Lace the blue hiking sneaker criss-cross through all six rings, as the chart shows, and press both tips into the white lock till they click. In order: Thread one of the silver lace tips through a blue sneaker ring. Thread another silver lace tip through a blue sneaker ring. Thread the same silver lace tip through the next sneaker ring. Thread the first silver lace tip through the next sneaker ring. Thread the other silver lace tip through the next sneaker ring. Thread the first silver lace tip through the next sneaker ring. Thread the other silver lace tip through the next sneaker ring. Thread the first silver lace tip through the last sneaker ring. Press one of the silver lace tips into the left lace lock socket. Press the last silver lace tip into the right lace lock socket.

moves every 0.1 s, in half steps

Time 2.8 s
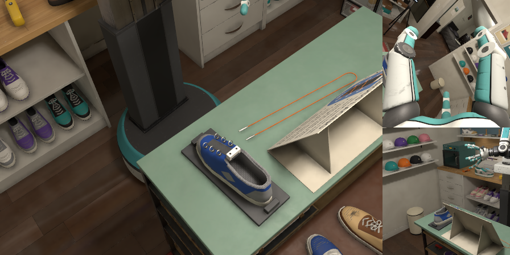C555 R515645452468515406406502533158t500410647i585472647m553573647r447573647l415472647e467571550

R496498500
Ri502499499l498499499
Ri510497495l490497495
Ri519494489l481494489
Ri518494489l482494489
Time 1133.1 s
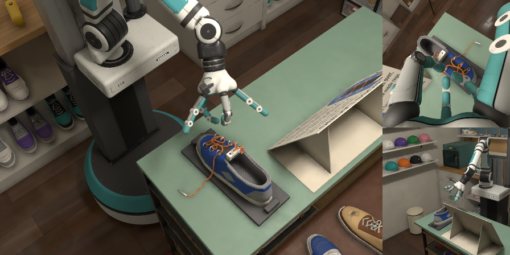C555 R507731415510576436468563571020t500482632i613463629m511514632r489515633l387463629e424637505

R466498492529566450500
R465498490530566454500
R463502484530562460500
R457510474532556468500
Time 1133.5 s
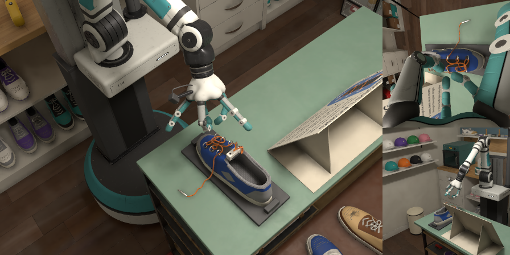C555 R498731413511587452537542583020t500482632i613463629m511514632r489515633l387463629e421636505

R448524457535542478500
R441538441535526486500
R438550433534516492500
R440556433532512496500t500501500m499499500r501499500
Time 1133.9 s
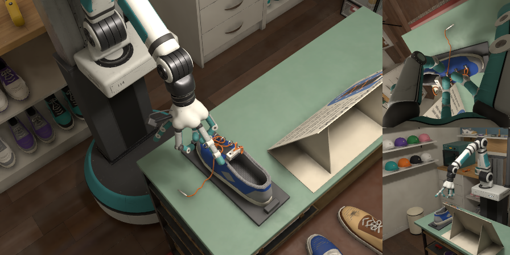C555 R486740402513595473560514579020t500482632i613463629m511514632r489515633l387463629e426638495

R457566444526508499500t500502499i500500501m499499499r501498499
R478576459518506501500t500501500m499500500r501499500
R495584472510506503500
R503582480506504506500m500500501
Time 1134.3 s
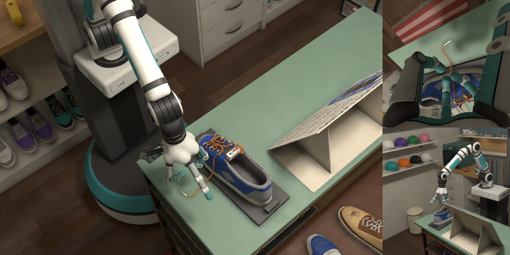C555 R481757392512599488564502576018t500483632i613463629m510514632r490514632l387463629e432644478

R503562486504502504500
R502540492502502502500
R500518498
hold
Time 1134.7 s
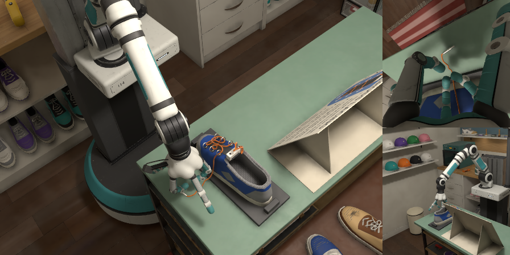C555 R481767390509599490565501576018t500483632i612463629m510514633r490514633l387463629e436649471

hold
hold
hold
R494508496502498504500
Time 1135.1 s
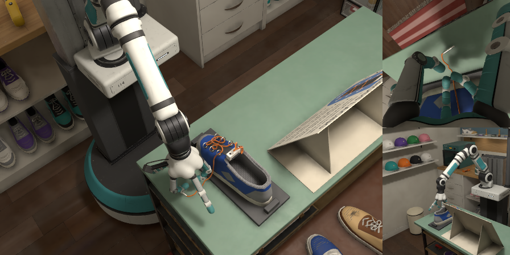C555 R481767390509599490565502576018t500483632i612463629m510514633r490514633l387463629e436649471

R487522491506496508500
R481536485511492509500
R479544485515490511500
R485540489511494509500
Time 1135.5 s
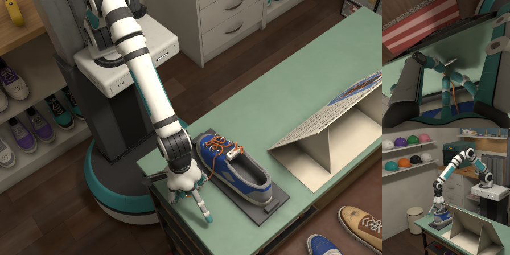C555 R478776387502600499561500579018t500483632i612463629m510514633r490514633l387463629e439654463

R492530494504496506500
R496518500
R498510502
hold
